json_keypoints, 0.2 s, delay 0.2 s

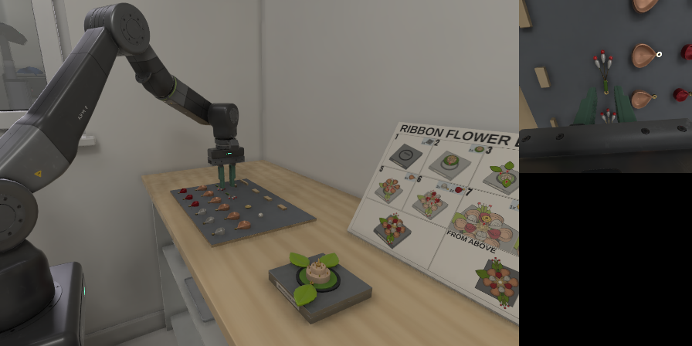R 597 289 47, 0 0 -100, -100 0 0, 24. Base. Camera 247 -601 346, 45 85 -27, 88 -47 -1
{"arm": {"points": [597.1, 289.2, 167.3, 618.7, 289.5, 47.3, 575.1, 289.4, 47.4]}, "base": [0.0, 0.0, 0.000]}

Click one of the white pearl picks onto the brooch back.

{"arm": {"points": [598.2, 288.1, 150.3, 619.6, 287.3, 30.2, 576.1, 289.1, 30.4]}, "base": [0.0, -0.2, 0.000]}
